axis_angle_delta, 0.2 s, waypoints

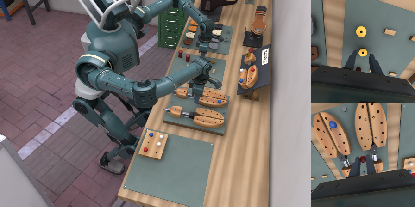R 487 -84 100, -1 -1 -100, 5 -100 1, 17. L 433 307 42, 1 0 -100, 5 -100 0, 37. Base. Camera 605 -991 1058, -23 63 -74, 94 33 -1

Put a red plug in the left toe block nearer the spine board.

right position: 2.2 6.1 -0.4; rotation: 0.47 -0.88 0.08 0.5; gripper: 0.0
left position: 0.0 0.0 0.0; rotation: -1.00 0.09 -0.04 0.1
base: 0.0 0.0 0.0
